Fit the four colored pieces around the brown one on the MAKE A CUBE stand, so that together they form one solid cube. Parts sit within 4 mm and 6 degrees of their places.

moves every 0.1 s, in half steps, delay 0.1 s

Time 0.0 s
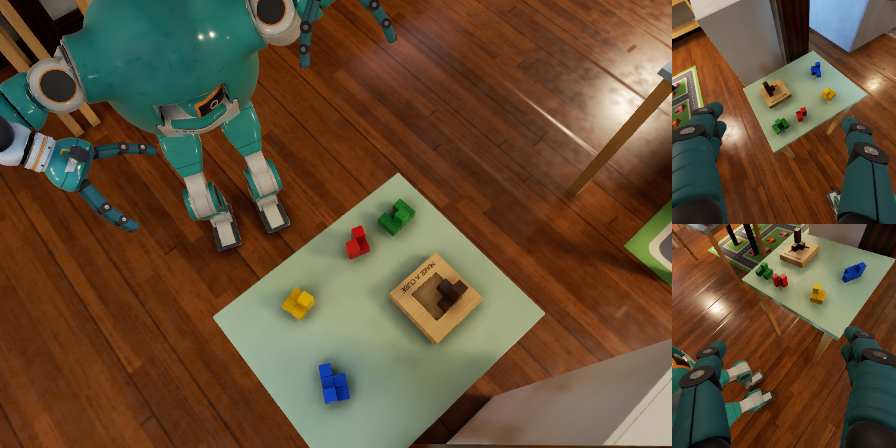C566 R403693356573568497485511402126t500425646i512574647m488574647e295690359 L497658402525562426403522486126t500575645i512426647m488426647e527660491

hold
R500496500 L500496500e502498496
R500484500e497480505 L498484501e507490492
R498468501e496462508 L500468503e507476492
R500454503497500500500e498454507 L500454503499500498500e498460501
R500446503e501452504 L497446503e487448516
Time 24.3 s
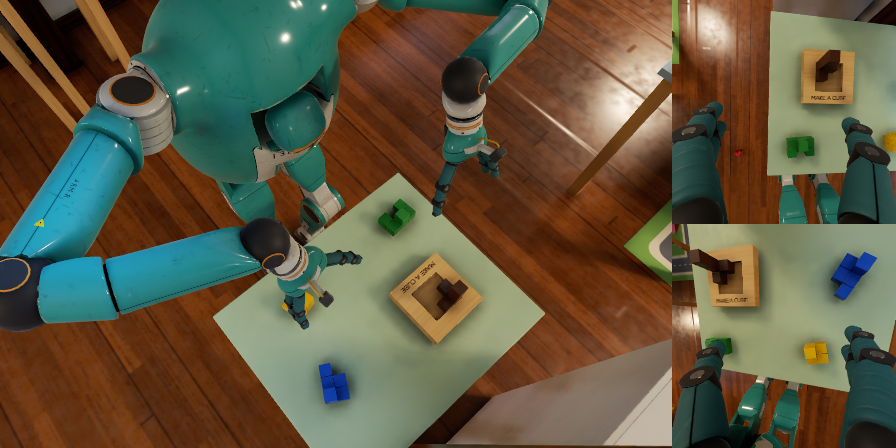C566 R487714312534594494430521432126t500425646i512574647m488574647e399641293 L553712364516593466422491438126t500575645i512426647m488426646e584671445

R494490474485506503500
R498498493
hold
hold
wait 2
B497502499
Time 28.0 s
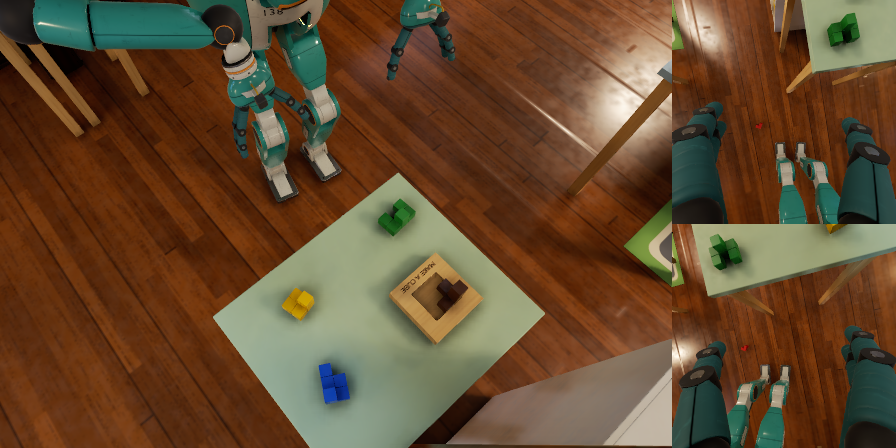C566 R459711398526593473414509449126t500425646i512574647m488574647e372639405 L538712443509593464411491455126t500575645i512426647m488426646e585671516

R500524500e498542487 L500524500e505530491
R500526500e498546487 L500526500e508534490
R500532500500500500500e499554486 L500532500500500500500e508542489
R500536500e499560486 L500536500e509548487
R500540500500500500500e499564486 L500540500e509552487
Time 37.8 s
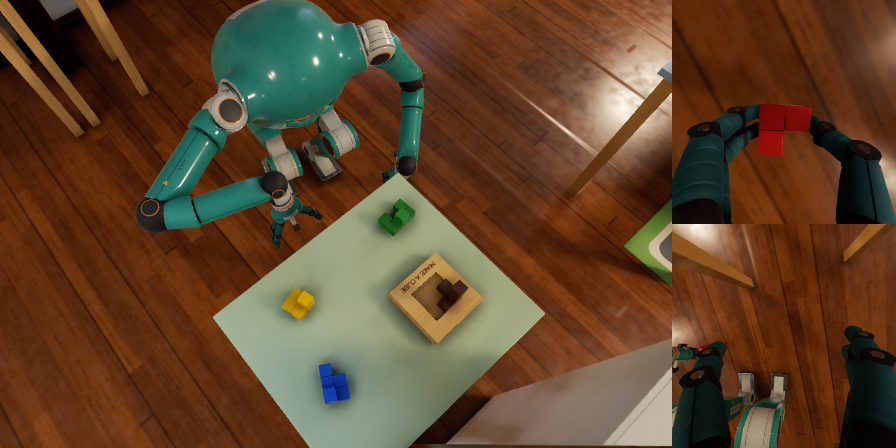C566 R461831395517598490413510451126t500425646i512574647m488574647e379771381 L547929494494594533599500517044t500531645i512470647m488470646e556837539

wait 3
L500498500
R499494502e499500502 L500494500e497496501
R499486502e498498504 L500486500e496488500
R500480500e499494506 L501480498e497480501
R500474500e499486506 L501474498e498474499
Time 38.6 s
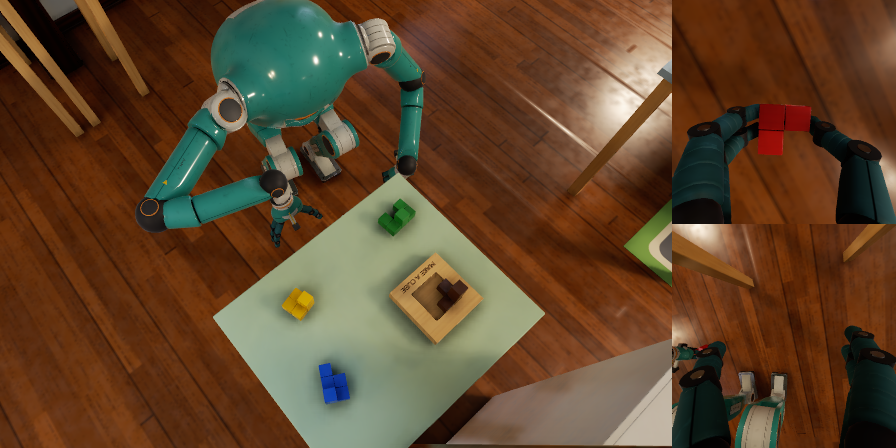C566 R461829396517598490414510451126t500425646i512574647m488574647e379771381 L547928494494594534599500517044t500531645i512470647m488470646e555836539

R500470500e498478508 L500470500e498468499
R500462500e497470510 L500462500e497462501
R500456500e497466510 L501456498e499458502
R500450500e497464510 L501450498498500499500e501456503
R500448500e499462511 L501448498e501454503
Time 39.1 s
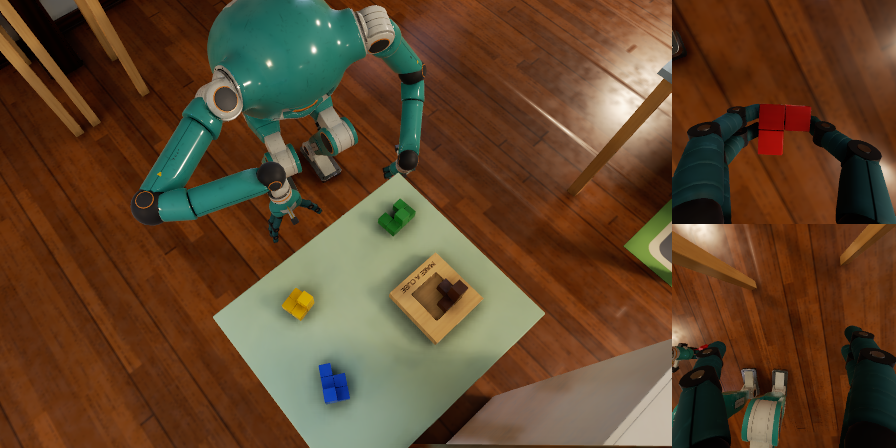C566 R461819395517598490414510451126t500425646i512574647m488574647e378764383 L547918494494594533599500517044t500531645i512470647m488470646e555827539

R500452500e499460511 L500452500e497454501
R500460500e496462511 L500460500e495456497
R500458500e497460510 L501460498e495456497
R500458500e497460510 L501458498e496456498
R500458500498500499500e497460510 L500458500e498456499
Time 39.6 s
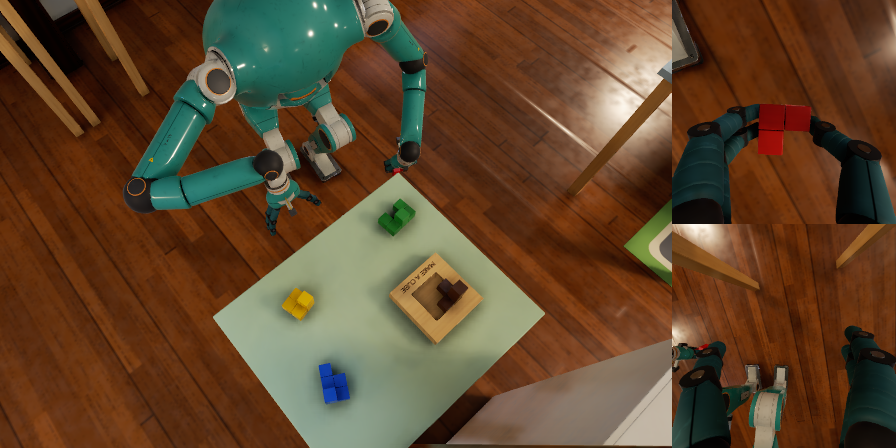C566 R461806395517598490413510451126t500425646i512574647m488574647e378753386 L547905494494594533599500517044t500531645i512470647m488470646e554814539

R500462500e497462510 L500460500e496458498
R502462501e500464509 L500460500e496458498
R502462501e500464509 L500462500e496458498
R501458498e498462508 L500460500e496458498
R498460499e498462508 L500460500e496458498
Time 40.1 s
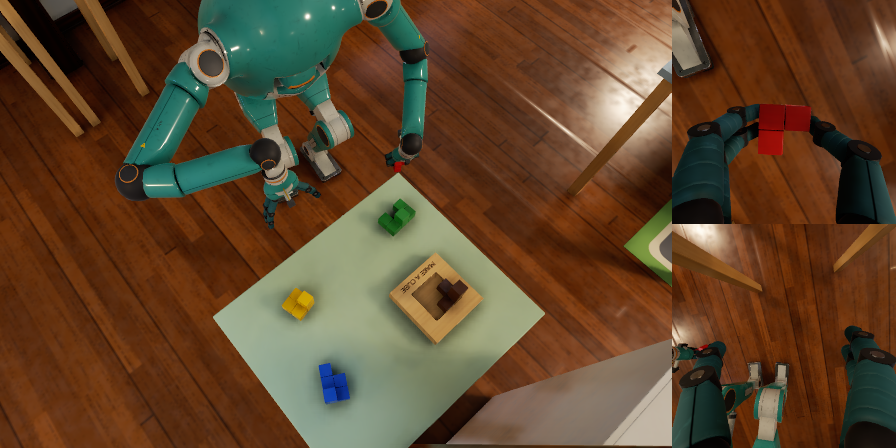C566 R461795395517598489414510451126t500425646i512574647m488574647e377742389 L547894494494594533599500517044t500531645i512470647m488470646e553802539

R500462500e498462508 L500460500e496458498
R500460500e501462507 L498460499e498458499
R500460500e499462506 L500460500e498458499
R500462500e499462506 L502462501e498460499
R501462498e499462506 L500462500e498460499
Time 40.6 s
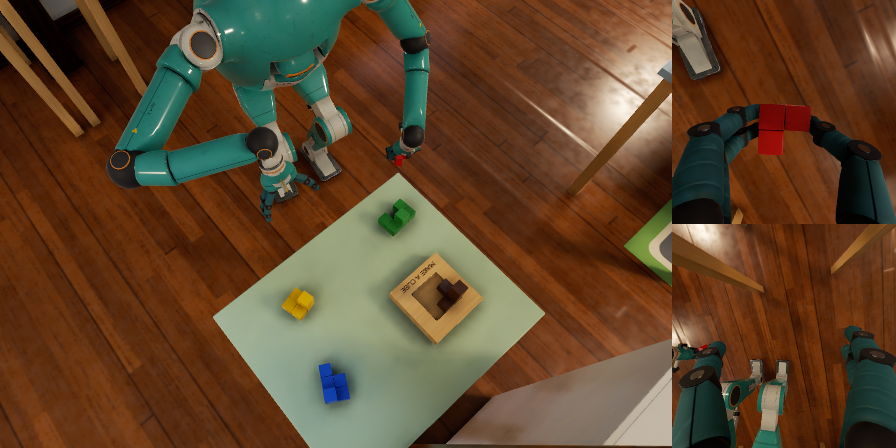C566 R461784395517598489413510451126t500425646i512574647m488574647e377732391 L547883493494594533599500517044t500531645i512470647m488470646e553791539

R500460500e500464504 L500458500e500460500
R500458500e500462504 L500456500e502460501
R500462500e500464504 L500460500e500462500
R500462500e500464504 L500462500e498462499
R500458500e500462504 L500458500e500460500
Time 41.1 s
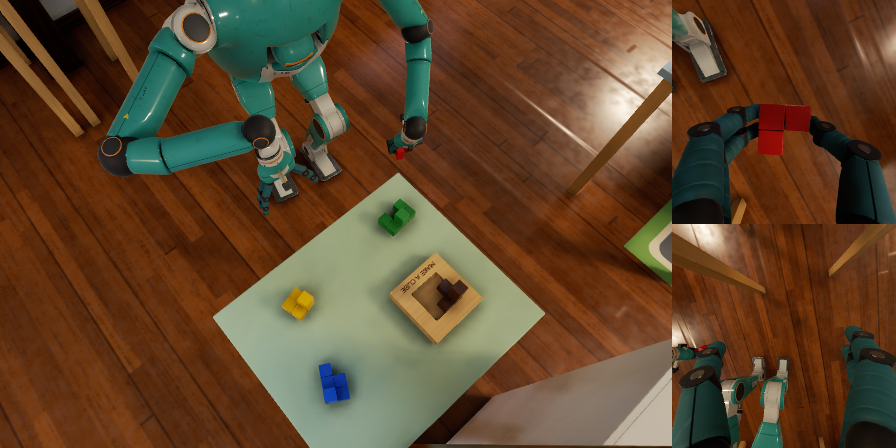C566 R461773395517598489413510451126t500425646i512574647m488574647e377722393 L547872493494594533599500517044t500531645i512470647m488470646e552780539

R500458500e500462504 L501460498e501460498
R500462500e500464504 L501462498e501460498
R501460498e500462504 L501460498e500460500
R500458500e501460503 L500456500e502460501
R500460500e500462504 L500460500e500460500
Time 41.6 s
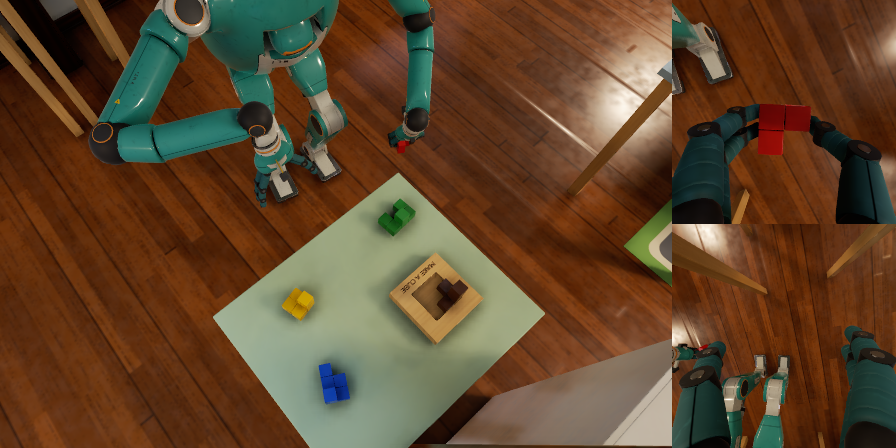C566 R461762395517598489413510451126t500425646i512574647m488574647e377711394 L547860493494594533599500517044t500531645i512470647m488470646e552769539

R500460500e500462504 L502462501e498460499
R500458500e500460504 L501460498e498458499
R500460500e499460506 L501458498e501458498
R500458500e499460506 L501456498e501456498
R500458500e501460507 L500458500e498456499
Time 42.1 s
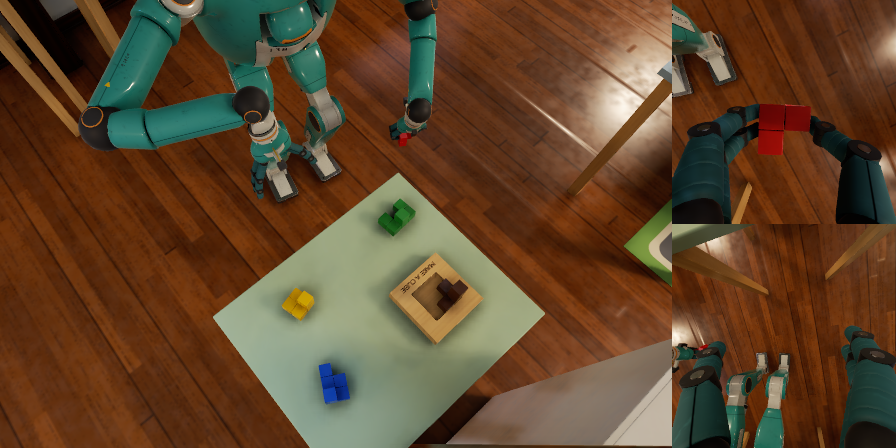C566 R461750395517598489413510451126t500425646i512574647m488574647e377700395 L548849493494594533599500517044t500531645i512470647m488470646e552757538

R500458500e500456509 L500460500e496454498
R500460500e500456509 L500460500e496454498
R500460500e499456511 L501460498e496454498
R500460500e498458512 L500460500e495454497
R500464500e500458513 L497462501e493454496
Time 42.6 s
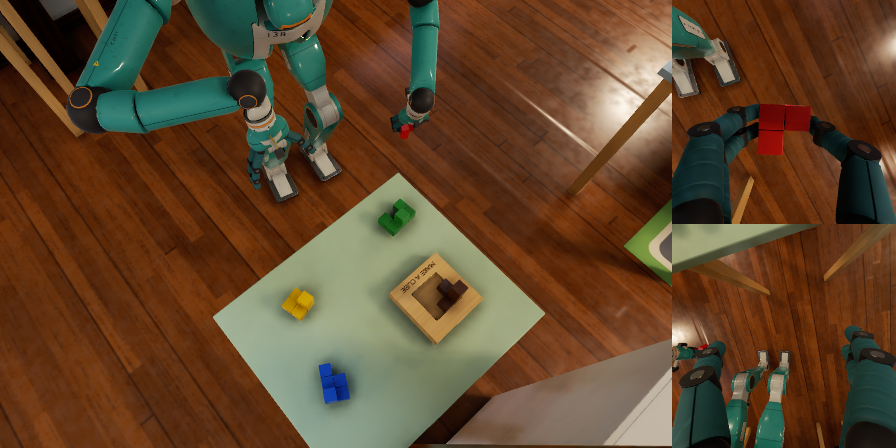C566 R461739395517598489413510451126t500425646i512574647m488574647e377688398 L548838493494594533599500517044t500531645i512470647m488470646e552745538

R502468501e499460515 L497466501e492454493
R500476500e499462518 L499474502e487456491
R499484502e499474515 L500482504e488466493
R499492502502500501500e500488509 L497490505e495480497
R499500502 L496496507502500501500e500492500
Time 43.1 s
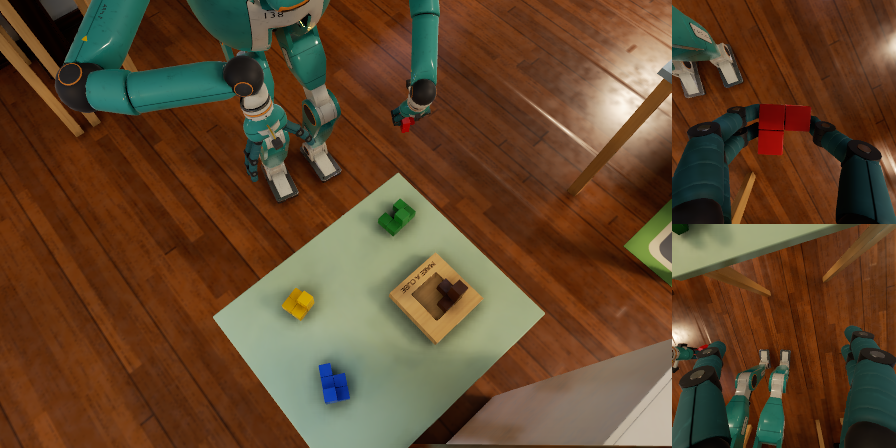C566 R461731395517598489413510451126t500425646i512574647m488574647e376678402 L547830493494594533599500517044t500531645i512470647m488470646e549733536

R500498500 L499496502
R500496500500500500500
L501498498
hold
hold
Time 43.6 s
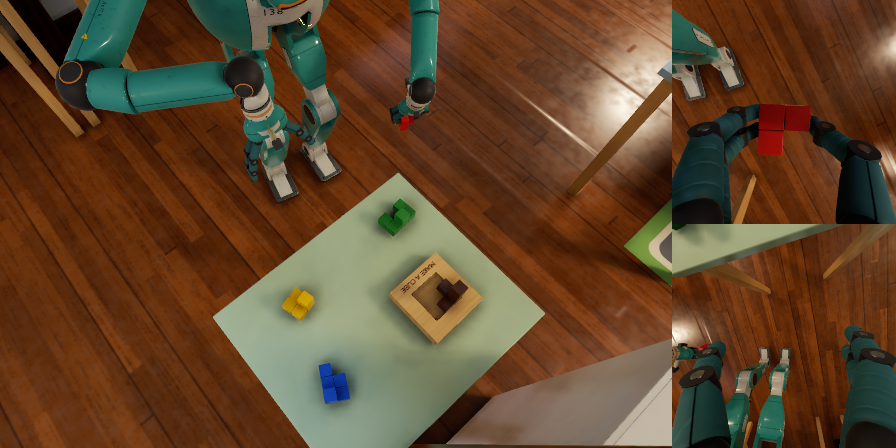C566 R461732396516598491413510451126t500425646i512574647m488574647e377678403 L547830495494594534599500517044t500531645i512470647m488470646e549732536

R500492500498500499500t500509500i500491500m500491500 L506470489495518504500
R500488500496500498500t500512500i500488500m500488500 L509438480488538509500
R499484502496500498500t500511499 L513414473483556511500
R499482502496500498500t500509499i500491499m500491499 L515398469481568514500
R499480502495500497500t500507499i500490499m500490499 L515390465481572514500
